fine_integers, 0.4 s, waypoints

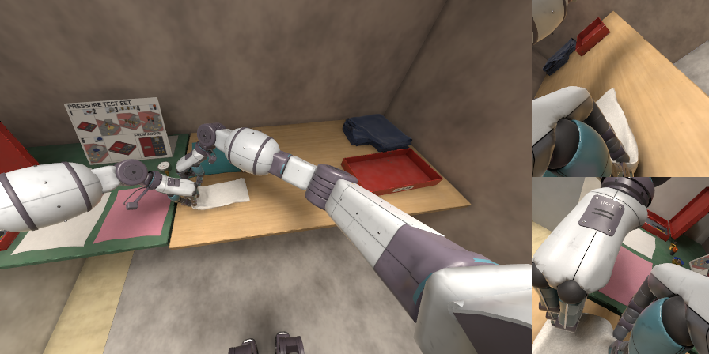R 672 243 76, -9 3 -100, -2 100 3, 0, tips 22 46 152, 25 69 153, 9 56 79. L 585 248 56, 10 -2 -99, -12 99 -3, 0, tips 22 -44 154, 25 -65 155, 9 -56 78. Base. Camera 154 -9 700, 64 -7 -77, -12 -99 0
67165,24250,7558,339,-30546,-478,0,2234,4585,15214,2472,6859,15343,899,5554,7857,58508,24786,5589,-1869,30380,-386,0,2178,-4444,15413,2545,-6538,15534,875,-5614,7844,0,0,0

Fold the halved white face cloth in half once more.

67410,24624,5758,341,-30540,-473,23,2275,5475,14961,2600,5934,15022,898,5559,7851,58531,24985,4989,-1868,30384,-387,0,2286,-6267,14842,2790,-4857,14936,878,-5617,7834,33,44,-7
